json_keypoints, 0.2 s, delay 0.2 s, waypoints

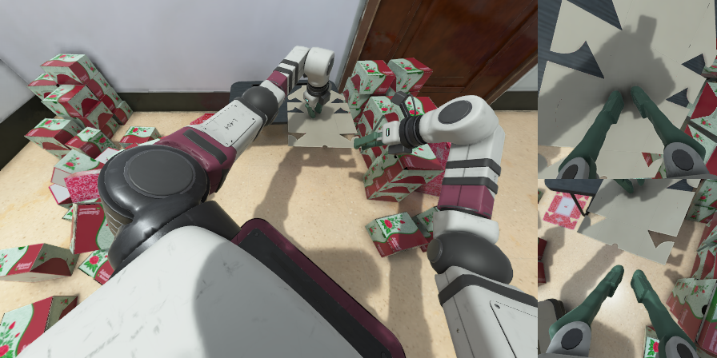R 554 98 280, 12 61 -79, 75 -57 -33, 14. L 663 321 219, 34 7 -94, 93 -20 32, 14. Camera 101 47 654, 40 37 -84, 68 -74 0
{"right": {"points": [540.3, 24.9, 373.8, 541.8, 107.5, 285.2, 567.2, 88.1, 273.9]}, "left": {"points": [622.5, 312.8, 331.8, 678.8, 317.5, 224.6, 647.5, 324.2, 213.7]}}

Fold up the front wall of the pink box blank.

{"right": {"points": [535.9, 66.4, 304.5, 548.5, 151.2, 218.9, 574.7, 131.7, 210.1]}, "left": {"points": [622.4, 312.8, 328.2, 678.4, 317.6, 220.8, 646.8, 324.3, 210.1]}}
